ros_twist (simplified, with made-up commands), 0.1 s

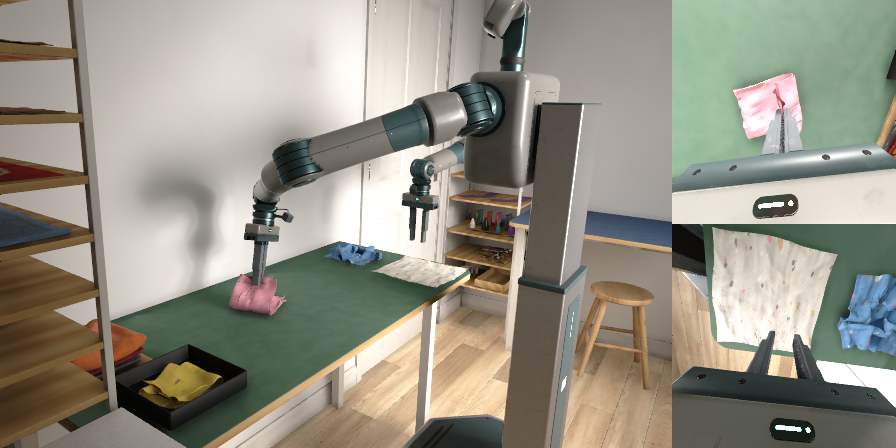R 426 -223 888, 0 1 -100, 100 2 0, 34. L 592 444 864, -8 24 -97, -26 93 25, 3. Base. Camera -464 1469 1396, 58 -78 -24, -80 -61 2

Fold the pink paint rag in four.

right_twist: {linear: {x: 0.000, y: 0.000, z: 0.000}, angular: {x: 0.00, y: 0.00, z: 0.00}}
right_gripper: {position: 0.034}
left_twist: {linear: {x: 0.030, y: -0.080, z: -0.050}, angular: {x: 0.11, y: 0.05, z: 0.00}}
left_gripper: {position: 0.000}
cmd_vel: {linear: {x: 0.000, y: 0.000}, angular: {z: 0.00}}
